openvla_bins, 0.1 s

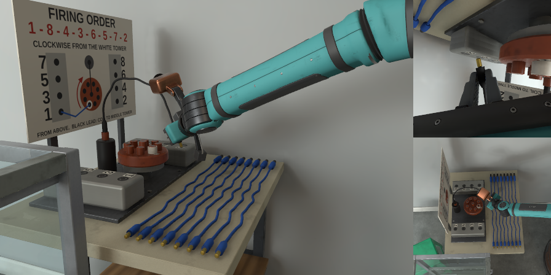R -80 -3 970, -32 25 92, -82 41 -40, 13. Camera 1142, 0 -97 -22

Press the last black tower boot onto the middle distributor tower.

115 122 123 126 124 140 1
